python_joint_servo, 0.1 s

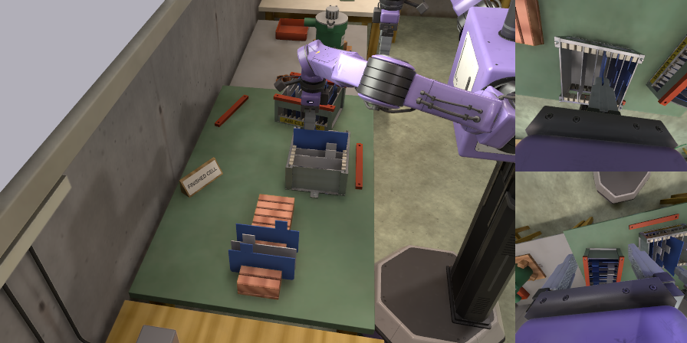R joints 135 76 70 139 73 121 -159, 320 -240 292, 0 0 -100, 0 100 0, 94. L joints 113 15 61 89 -42 -82 -91, 504 24 166, 0 0 -100, 3 -100 0, 1. Torso joints 767. Base. Camera 406 1103 944, 17 -73 -66, -98 -21 -2
right.servo_j([2.349, 1.331, 1.226, 2.430, 1.278, 2.111, -2.768])
right.gripper.move(0.094)
left.servo_j([1.970, 0.263, 1.063, 1.551, -0.737, -1.434, -1.587])
left.gripper.move(0.001)
torso.move(0.767)
base.move(0.000, 0.000, 0.000)

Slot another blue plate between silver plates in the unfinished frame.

right.servo_j([2.350, 1.330, 1.227, 2.428, 1.279, 2.113, -2.770])
left.servo_j([1.891, 0.244, 1.030, 1.536, -0.829, -1.352, -1.600])
left.gripper.move(0.000)
torso.move(0.766)
